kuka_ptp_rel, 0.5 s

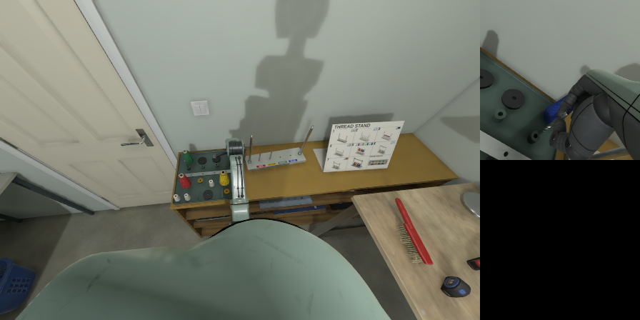R joints -29 17 96 1 -71 -2, 616 322 112, 8 4 -100, 86 51 9, 0, tips 22 43 128, 25 64 130, 8 53 82, -13 48 73. Torso joints 744. Base. Head 24 54. Camera 97 30 865, 54 24 -81, 41 -91 0

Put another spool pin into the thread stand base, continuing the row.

PTP_REL {A1 0.05, A2 0.10, A3 0.39, A4 0.03, A5 -0.49, A6 -0.04}
SET_thumb({thumb_x -0.4, thumb_y -2.3, thumb_z 1.2})
SET_index({index_x -0.9, index_y 3.4, index_z 1.9})
SET_middle({middle_x 0.1, middle_y 0.6, middle_z -2.8})
SET_ring({ring_x 0.0, ring_y 1.6, ring_z -2.3})
